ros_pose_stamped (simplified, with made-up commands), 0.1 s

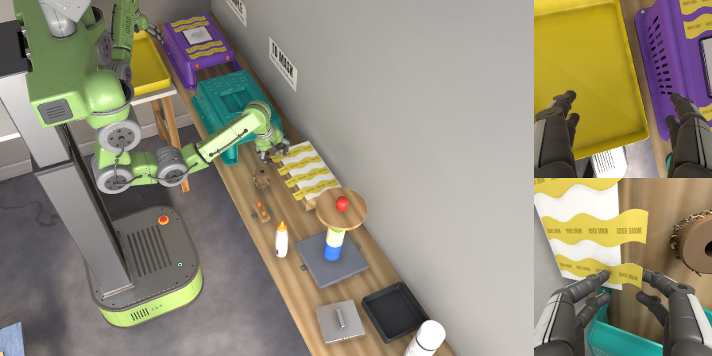R 568 -163 77, 34 13 -93, -94 0 -35, 37, tips 18 -26 146, 18 27 147, -18 27 147, -18 -27 147. L 297 577 159, 14 23 -96, 96 -26 8, 126, tips 18 74 147, 18 -74 147, -18 -74 147, -18 74 147. Base. Camera 79 -1172 1256, 27 59 -76, 91 -41 0
right_pose: {position: {x: 0.5676, y: -0.1629, z: 0.0765}, orientation: {x: -0.703, y: 0.686, z: -0.077, w: 0.171}}
right_gripper: {position: 0.0368}
right_thumb: {thumb_x: 0.0184, thumb_y: -0.0257, thumb_z: 0.1465}
right_index: {index_x: 0.0184, index_y: 0.0271, index_z: 0.1466}
right_middle: {middle_x: -0.0184, middle_y: 0.0271, middle_z: 0.1466}
right_ring: {ring_x: -0.0184, ring_y: -0.0271, ring_z: 0.1466}
left_pose: {position: {x: 0.2974, y: 0.5772, z: 0.1595}, orientation: {x: -0.783, y: -0.607, z: -0.128, w: 0.051}}
left_gripper: {position: 0.1261}
left_thumb: {thumb_x: 0.0184, thumb_y: 0.0740, thumb_z: 0.1466}
left_index: {index_x: 0.0184, index_y: -0.0741, index_z: 0.1465}
left_middle: {middle_x: -0.0184, middle_y: -0.0741, middle_z: 0.1465}
left_ring: {ring_x: -0.0184, ring_y: 0.0741, ring_z: 0.1465}
base: {forward: 0.0000, left: 0.0000, turn_left: 0.000}

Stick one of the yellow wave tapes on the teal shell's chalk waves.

right_pose: {position: {x: 0.5663, y: -0.1624, z: 0.0781}, orientation: {x: -0.703, y: 0.686, z: -0.077, w: 0.171}}
right_gripper: {position: 0.0278}
right_thumb: {thumb_x: 0.0184, thumb_y: -0.0207, thumb_z: 0.1465}
right_index: {index_x: 0.0184, index_y: 0.0221, index_z: 0.1466}
right_middle: {middle_x: -0.0184, middle_y: 0.0221, middle_z: 0.1466}
right_ring: {ring_x: -0.0184, ring_y: -0.0221, ring_z: 0.1466}
left_pose: {position: {x: 0.2974, y: 0.5771, z: 0.1593}, orientation: {x: -0.783, y: -0.607, z: -0.128, w: 0.050}}
